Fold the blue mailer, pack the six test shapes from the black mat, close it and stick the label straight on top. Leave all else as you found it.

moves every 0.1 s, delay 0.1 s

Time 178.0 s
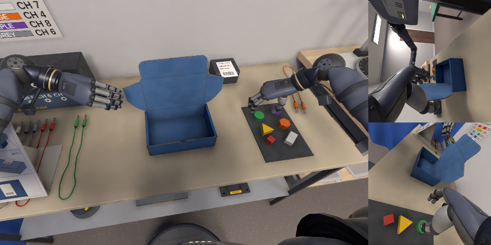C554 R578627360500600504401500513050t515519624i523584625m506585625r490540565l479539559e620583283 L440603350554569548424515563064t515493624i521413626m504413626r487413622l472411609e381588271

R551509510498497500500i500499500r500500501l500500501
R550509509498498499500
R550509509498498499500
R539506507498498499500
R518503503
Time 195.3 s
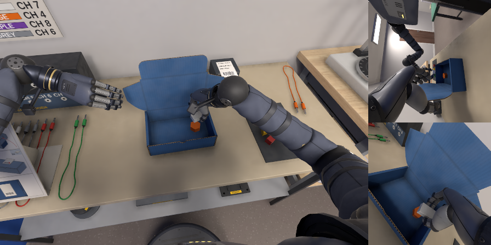C554 R505623352500600500452500588025t515526624i524566625m506565625r490542559l479541554e586605299 L440603350553569548424515563064t515493624i521413626m504413626r487413622l472411609e381588271

R448500499500503500500
R449501499500504500500
R454506499501504500500
R462514499501503500500
R474523500
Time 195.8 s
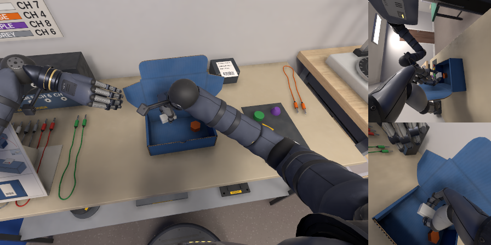C554 R480627351501600500458500591025t514526624i524566625m506566625r490542559l479541554e561608305 L440603350554569548424515563064t515493624i521413626m504413626r487413622l472411609e382588271

R485532500500501501500
R494536500
R499536499
R501531499e505506492
R500525499
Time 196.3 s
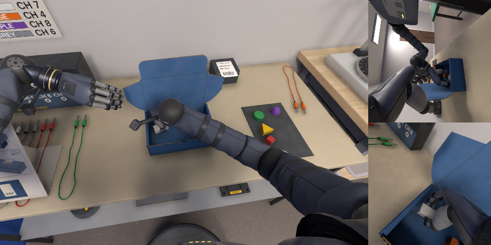C554 R475645351500600500458500591025t514526624i524566625m506566625r490542559l479541554e559613300 L440603350554569548424515563064t515493624i521413626m504413626r487413622l472411609e381588271

R500514500
hold
hold
hold
Rt500503500i500499500m500498500
Rt499500500i500499500m500499500
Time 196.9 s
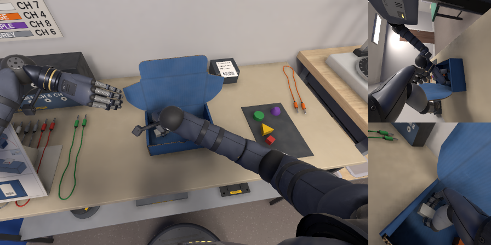C554 R475648351500600500458500591025t514526624i524566625m506566625r490542559l479541554e560614299 L440603350554569548424515563064t515493624i521413626m504413626r487413622l472411609e381588271

Rt500499500i500502500m500502500
Rt500497500i500503500m500503500
Rt500496500i500505500m500504500
Rt500496500i500504500m500504500
Rt501497500i500503500m500504500r500500502l500499502
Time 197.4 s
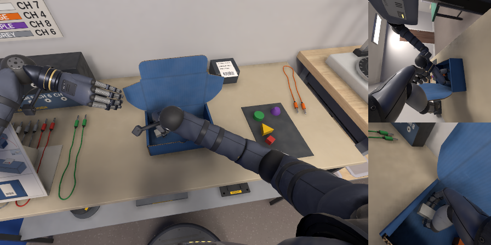C554 R475648351500600500458500591033t514522625i524570625m506570625r490542559l479541554e560614299 L440603350554569548424515563064t515493624i521413626m504413626r487413622l472411609e381588271

Rt501499500i500502500l500498503
hold
Ri500501500r500500502l501499503
R501493499
R502482498r500500502
